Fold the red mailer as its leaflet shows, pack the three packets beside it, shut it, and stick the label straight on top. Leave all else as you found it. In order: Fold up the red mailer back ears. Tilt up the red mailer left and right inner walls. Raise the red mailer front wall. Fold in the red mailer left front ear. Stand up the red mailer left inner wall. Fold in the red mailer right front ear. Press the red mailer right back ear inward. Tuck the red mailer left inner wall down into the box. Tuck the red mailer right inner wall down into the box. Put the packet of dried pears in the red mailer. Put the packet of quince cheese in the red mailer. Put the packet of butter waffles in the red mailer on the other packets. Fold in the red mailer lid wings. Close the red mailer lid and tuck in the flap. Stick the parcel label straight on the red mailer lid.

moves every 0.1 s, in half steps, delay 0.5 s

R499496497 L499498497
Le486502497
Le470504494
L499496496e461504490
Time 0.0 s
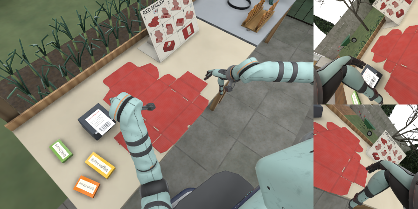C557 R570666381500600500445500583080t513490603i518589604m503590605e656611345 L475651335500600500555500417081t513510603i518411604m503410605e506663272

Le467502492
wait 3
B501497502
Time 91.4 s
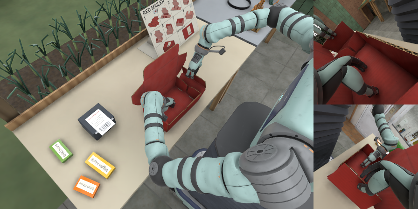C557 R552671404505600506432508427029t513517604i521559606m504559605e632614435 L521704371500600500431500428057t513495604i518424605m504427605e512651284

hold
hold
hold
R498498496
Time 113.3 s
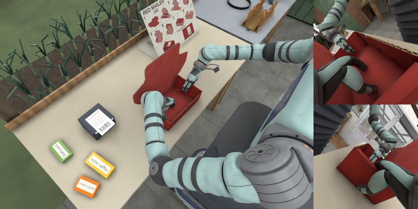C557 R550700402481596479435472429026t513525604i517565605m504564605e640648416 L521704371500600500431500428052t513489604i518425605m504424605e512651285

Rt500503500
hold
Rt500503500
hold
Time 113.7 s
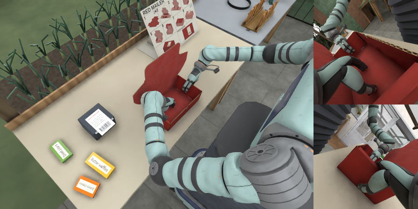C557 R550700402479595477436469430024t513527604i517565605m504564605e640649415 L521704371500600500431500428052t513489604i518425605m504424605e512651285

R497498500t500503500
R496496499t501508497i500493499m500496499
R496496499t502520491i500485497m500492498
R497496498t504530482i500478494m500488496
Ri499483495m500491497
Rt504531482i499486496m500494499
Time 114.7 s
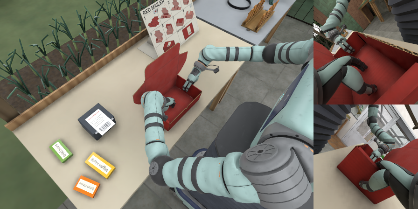C557 R550700402480596479435471430006t513534603i517552603m504554602e640649416 L521704371500600500431500428052t513489604i518425605m504424605e512651285

R498508499496498502500
R498514499t504529483i500491497m500499499
R499520502496498502500
R499526502i500488496m500497498
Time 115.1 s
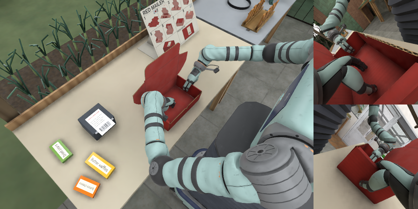C557 R550700402480596480435472430006t513534603i517552603m504553603e640648416 L521704371500600500431500428052t513489604i518425605m504424605e512651285

R500532500497500500500
R500536500498500499500
R500540500498498499500
R498540499
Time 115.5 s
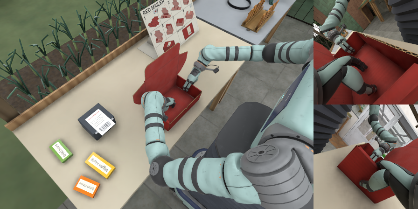C557 R550701402481596481435473429005t513535603i517552603m504553603e639648416 L522704371499600501431500428052t512489604i518425605m503424605e513651285

hold
R495502504498500499500 L495502504
hold
L493502503500500500500
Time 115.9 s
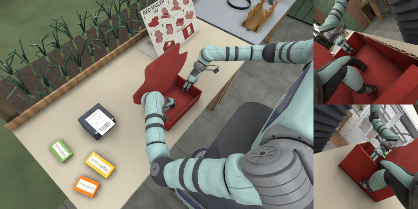C557 R550701403483597483434476429004t513537602i517553603m503554603e638648416 L522704370499600501431500428052t511489604i518425605m503424605e513651285

L500502497
hold
Rt503520490i500490497m500496499
R498502496494496505500t501507497i500497499m500499499 L500502497
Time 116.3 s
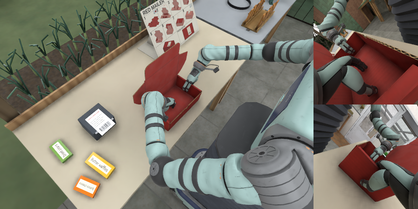C557 R549701403485598484433478429004t513537602i517554604m503555603e638647417 L521704371500600500431500428057t513495605i518425605m504425605e512651285

R494498495493494507500t500499500i500501500m500501500
R495496494498496503500i500502500m500502500
R496494495505500496500t500500499i500502500m500503500
R498492496507500493500t500500499i500503500m500503500
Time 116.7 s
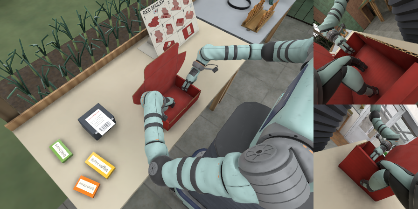C557 R549701403485597484433478429004t513537602i517554604m503555603e638647417 L521704371499600501431500428058t513495605i518425605m504425605e512651285

R501486496509500491500t500494500i500506501m500506501 L502500497
R501460496509500491500t500486500i500506501 L502488497
R500432497507500493500t500485501m500503501 L502472497
R501422498506500495500t500490501i500501501m500500501 L501458498t500501500m500499500
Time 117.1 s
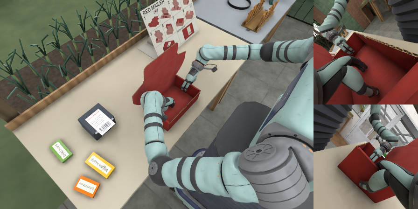C557 R548700403486598484435479427011t513533603i518556604m503557603e637647417 L521704371500600501431500428058t513497605i518425605m504427605e512651284

R507424500506502495500t500493501i500502501m500502501 L502448497500498500500
R531438508505514494500t500491501i500508501m500507501 L502440494
R556454515503528492500t500487500i500513500m500513500 L503434495500498497500
R568466519503534495500t500483500i500517500m500517500 L506430495498496499500
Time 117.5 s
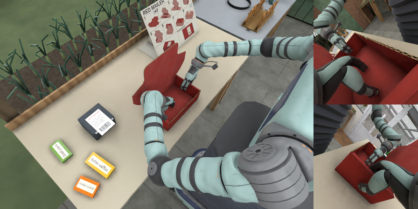C557 R548692403491599490434486426027t513522603i518561605m503562604e637641422 L521701371499600500431500428059t513497605i518425605m504425606e511650284

R569470520503534495500i500512500 L501434488500496500500t500503500i500497500m500497500
R569478520503534492500 L474452464502496501500t500505500i500495500m500495500
R562484517503532492500 L447472440502494501500i500495500
R536490508502518497500 L435482426503494502500
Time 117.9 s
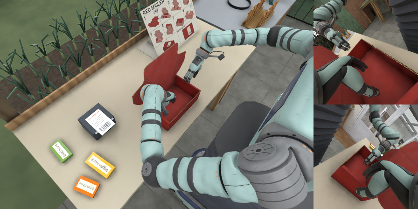C557 R554679405495600495425493434045t513511604i518569606m503568605e645632428 L521689371500600500432500427060t513497605i518425605m504425605e506646283

L433484422504494505500e492486425
L433488425502494504500
L436492427502494504500
L436494427502492504500
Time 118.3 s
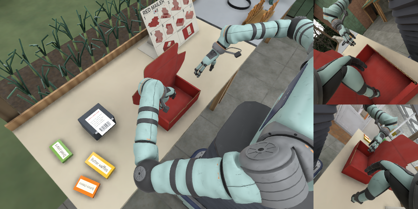C557 R569674410498600499411498455069t513499604i518581606m503581605e662622429 L516678363499600501435500424068t513501605i518420605m504421606e501640274

L435496426502492504500
L436496425501494506500
L436496425501494506500
L435496426502494504500e513486451
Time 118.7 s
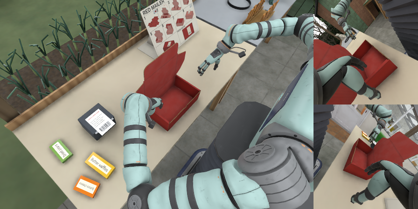C557 R570673410498600499410498457070t513498604i518581606m503581605e663621428 L501676347495600504439500421070t513502605i518419605m504420605e500636257

L435496426504494505500
L436494425503492507500
L436490425501492506500
L433490425502494504500
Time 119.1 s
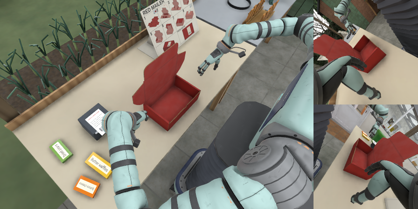C557 R570673410498600499410498457070t513498604i518581606m503581605e663621428 L486675330492600505443500418070t513502605i518419605m504420605e501631243

L439490431502494504500
L464492457
L490496486
hold
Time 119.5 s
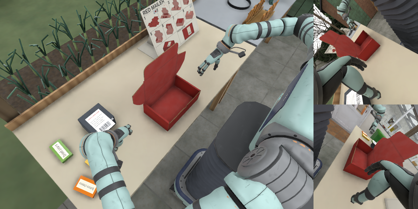C557 R570673410498600499410498457070t513498604i518581606m503581605e663621428 L469674312487599507448500415070t513502605i518419605m504420605e504627233

hold
hold
hold
R504496501
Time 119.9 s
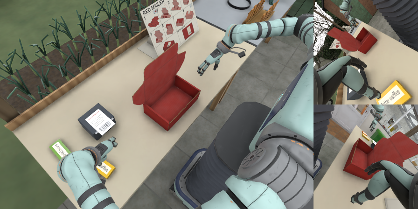C557 R570673410499600499410498457070t513498604i518581606m503581605e663621428 L462673304486599508450500413070t513502605i518419605m504420605e505625230

R507496500500502500500
hold
R503498500
hold
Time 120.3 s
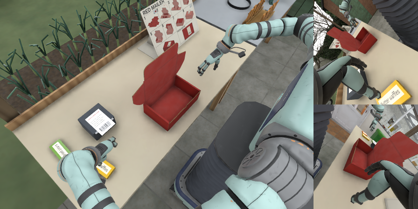C557 R570673410499600499410498457070t513498604i518581606m503581605e663621428 L462673304486599508450500413070t513502605i518419605m504420605e504625230

hold
B501503497
B505512487
B511526473
B517538461
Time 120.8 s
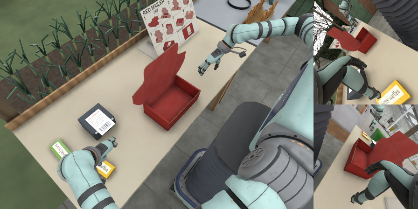C557 R571673410499600499409498458070t513498604i518581606m503581605e664621428 L462673304486599508450500413070t513502605i518419605m504420605e504625230

B521546452
B522549448
B522548450
L507494504501500503500 B519542456
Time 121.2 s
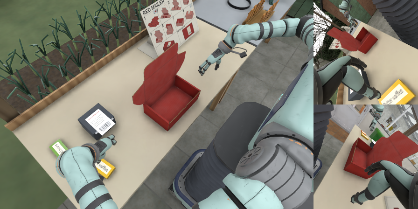C557 R572674410498600499408498462070t513498604i518581606m503581605e663621423 L458672309485599508446499416070t513502605i518419605m504420605e496625232

B514532466
B508519480
hold
hold
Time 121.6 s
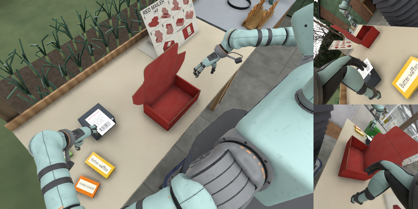C557 R563673404499600500403499476070t513498604i518581606m503581605e659621404 L436674321488599511434500425070t513502605i518419605m504420605e464625241

hold
hold
hold
hold
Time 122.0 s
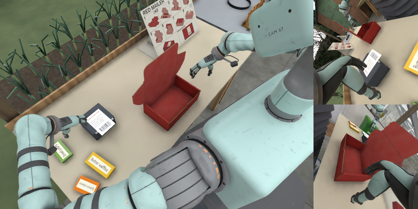C557 R561673403499600500401499483070t513498604i518581606m503581605e657620396 L428674329488599512429500429070t513502605i518419605m504420605e451625246

L499498497
hold
hold
hold
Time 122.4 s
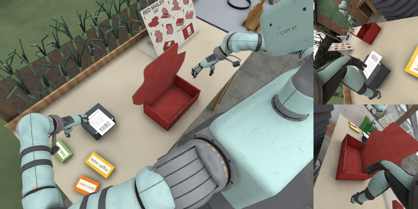C557 R562673403498600500402498483070t513498604i518581606m503581605e656621396 L430673329488599512429499429070t513502605i518419605m504420605e451625246

L468506482502498501500t500499500i500501500
L436514465503496503500t500494501i500505501m500502500
L427520460505496504500t500498500i500501500m500501500
L429522461505496504500t500494501i500504501m500502500
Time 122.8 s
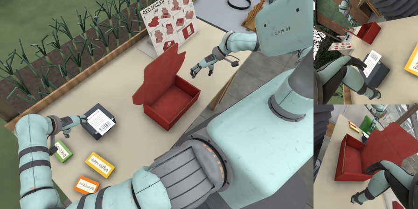C557 R562673403498600500402498483070t513498604i518581606m503581605e656621396 L429673329488599512429500429070t513502605i518419605m504420605e451625246

L432524464502494505500t500501500i500499500m500500499
L439524469502494505500m500500499
L465514480t500503499i500498499m500499500
L489502494
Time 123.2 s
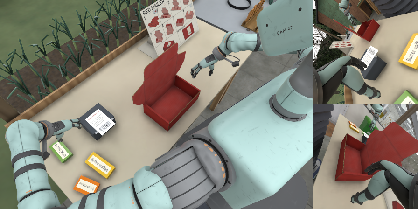C557 R562673403498600500402498483070t513498604i518581606m503581605e656621396 L418676323486598514431501428065t513499605i518422606m504421605e451626247

hold
hold
L498530499t500503500i500497500m500498500
L494564500
